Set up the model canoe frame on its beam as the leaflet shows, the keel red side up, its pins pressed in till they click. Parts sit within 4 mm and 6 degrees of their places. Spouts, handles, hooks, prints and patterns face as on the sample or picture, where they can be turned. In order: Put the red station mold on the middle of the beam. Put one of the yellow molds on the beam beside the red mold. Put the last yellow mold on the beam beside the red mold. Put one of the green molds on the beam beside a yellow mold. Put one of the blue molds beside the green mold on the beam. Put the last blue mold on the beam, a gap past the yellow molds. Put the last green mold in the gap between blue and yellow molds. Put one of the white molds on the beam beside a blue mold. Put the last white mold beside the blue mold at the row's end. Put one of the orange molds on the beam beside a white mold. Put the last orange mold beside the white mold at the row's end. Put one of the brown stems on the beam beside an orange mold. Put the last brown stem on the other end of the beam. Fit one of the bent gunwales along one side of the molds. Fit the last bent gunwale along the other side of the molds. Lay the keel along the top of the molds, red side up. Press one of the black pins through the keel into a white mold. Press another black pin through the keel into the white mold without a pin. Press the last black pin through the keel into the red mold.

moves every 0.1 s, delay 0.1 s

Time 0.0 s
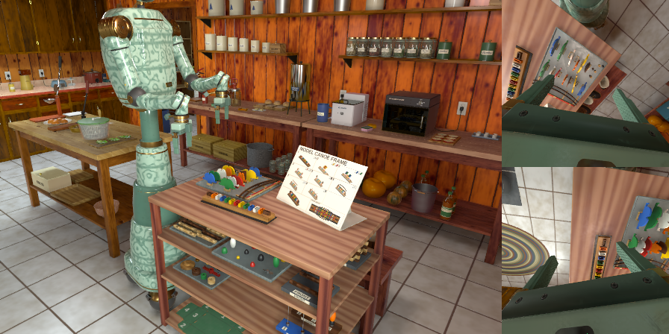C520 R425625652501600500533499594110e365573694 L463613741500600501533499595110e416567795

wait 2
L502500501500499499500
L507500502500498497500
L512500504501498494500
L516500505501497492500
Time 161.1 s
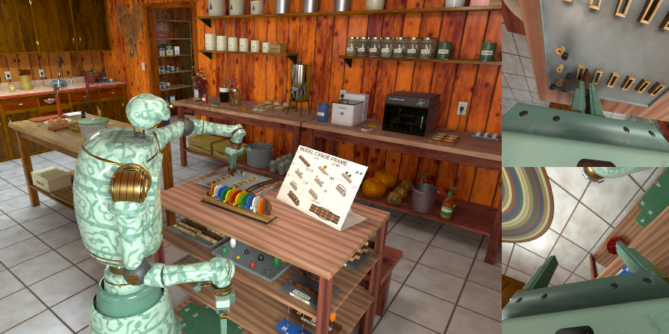C520 R477742513500600501485500599110e405693516 L474679741484598514436500423005e417612707

L497480490
L494483479500499500500
L490486466
L487490455
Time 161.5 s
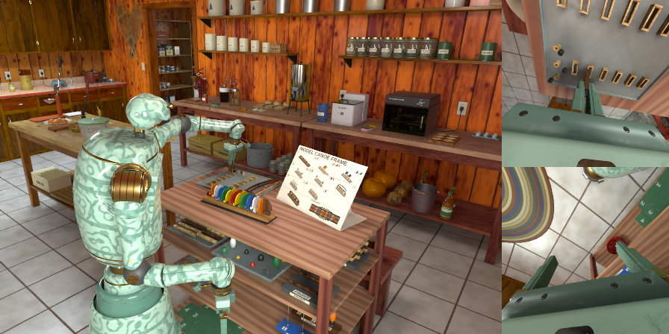C520 R477742513500600501485500599110e405693516 L472671733484598514437501422005e411608709

L486493450499499500500
L486494449
L486493449499498501500
L485493449
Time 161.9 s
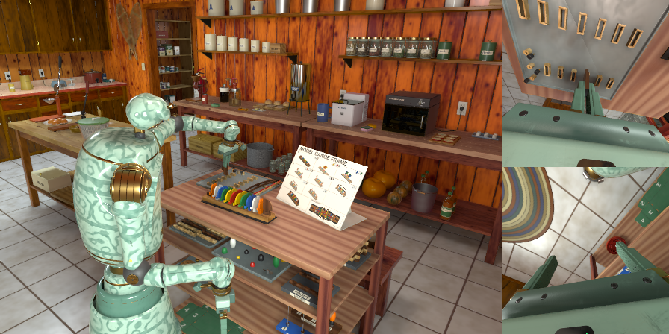C520 R477742513500600501485500599110e405693516 L466668711484598514438501422005e404608711

L486493449
L486493449499499500500
L486493449499498500500
L486493449
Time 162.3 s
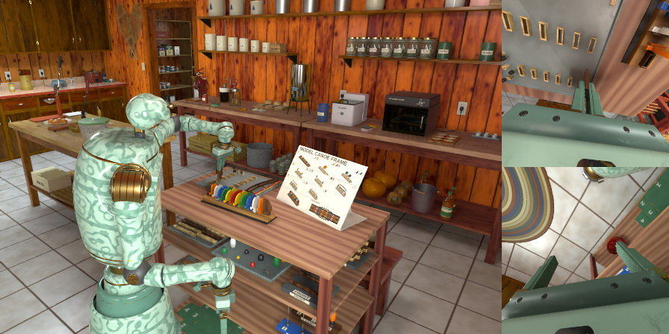C520 R477742513500600500485500599110e405693516 L461665692484598514439501421005e403608711

L486494448499499501500
L486495450499499501500
L488499455
L490503463
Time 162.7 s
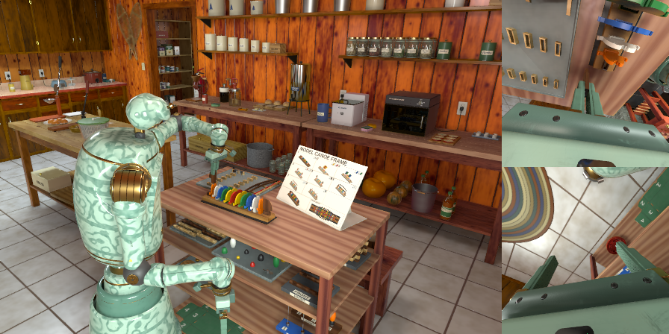C520 R477742513500600500485500599110e405693516 L455663668484598513440501420005e410607709

L493506474
L495508485
L498507493
L500505498
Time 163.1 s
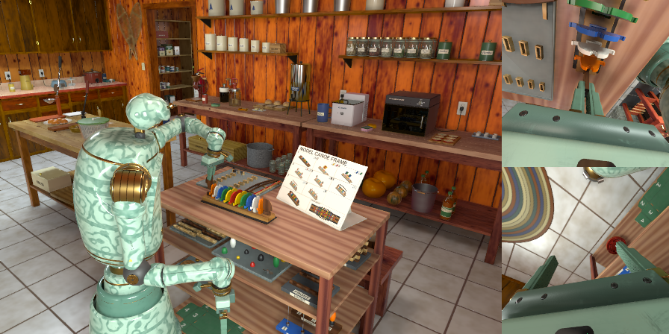C520 R477742513500600501485500599110e405693516 L453666661483598513440500420005e415608708

L500503500
hold
hold
L500500499
hold
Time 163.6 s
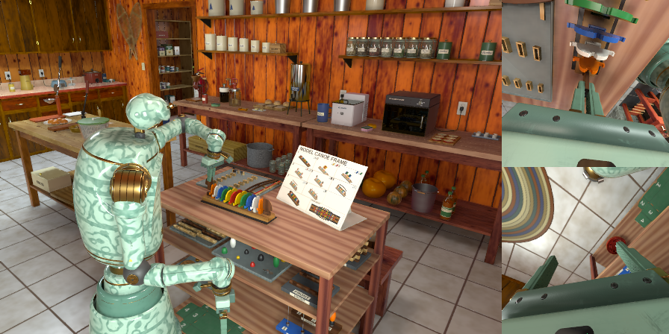C520 R477742513500600501485500599110e405693516 L453667661483598512440500420005e415609708

hold
hold
L500502500500499500500
L500504500
L500505500500499501500
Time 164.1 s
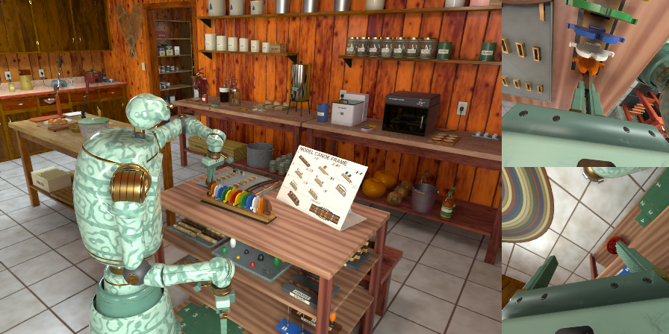C520 R477742513500600501485500599110e405693516 L453668661483598512441500419005e415609708

L499504500
L499504500
L500505500
L500505499
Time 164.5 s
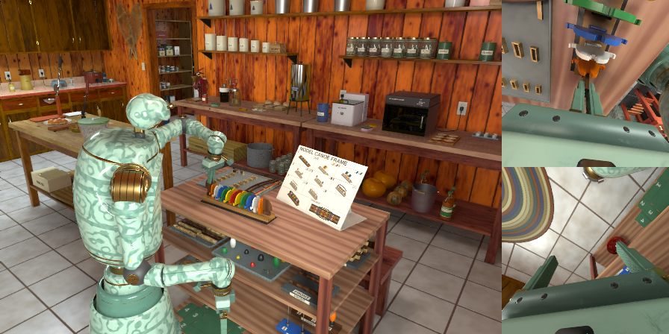C520 R477742513500600501485500599110e405693516 L453670661482598512442500419005e415610708

L499505499
L499505500
L500507500
L500508500
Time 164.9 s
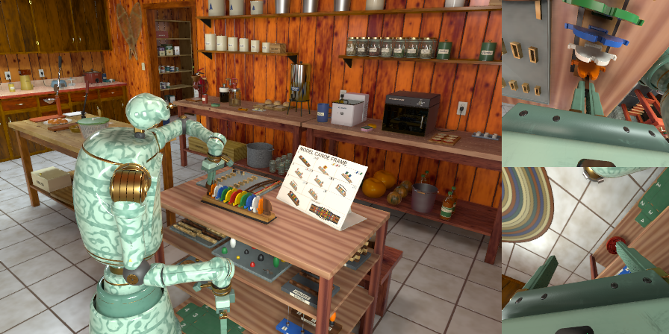C520 R477742513500600501485500599110e405693516 L453671661482598513442500419005e416610708

L500505499
L500504499
L500503499500500500510
hold
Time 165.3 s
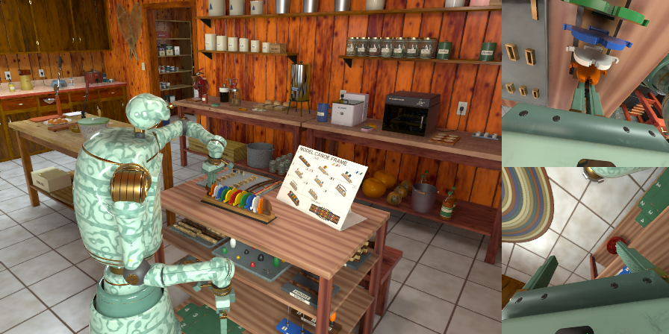C520 R477742513500600501485500599110e405693516 L453674661482598513441500419005e416612708

hold
hold
hold
hold
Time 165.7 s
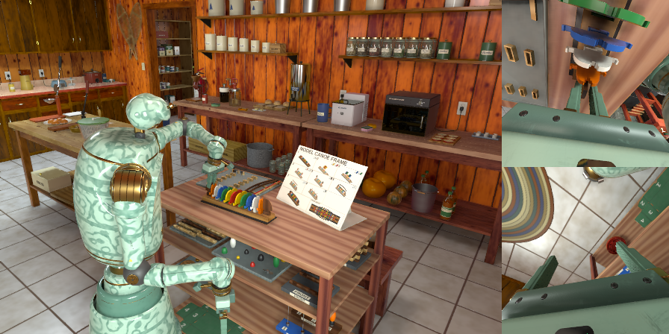C520 R477742513500600501485500599110e405693516 L453675661482598512442500419015e416612708

hold
hold
hold
hold
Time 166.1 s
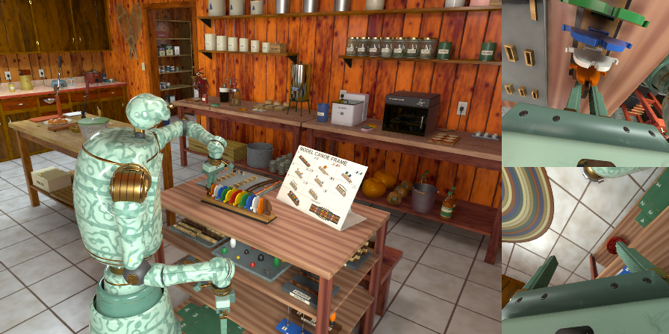C520 R477742513500600501485500599110e405693516 L453675661482598512442500419015e416612708

hold
hold
L500489500
L501478501
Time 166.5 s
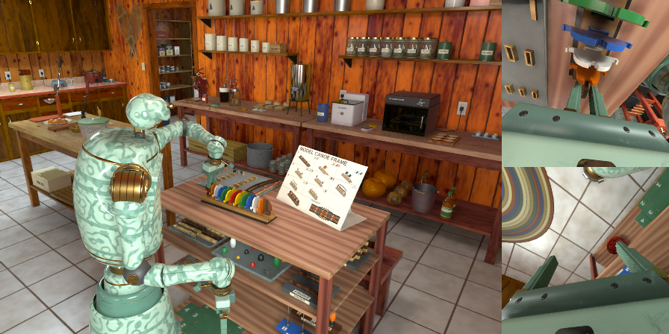C520 R477742513500600501485500599110e405693516 L453674661482598512442499419015e416611708

L507472506500497499500
L515474511499493499500
L524483516499485498500
L529492518499476497500
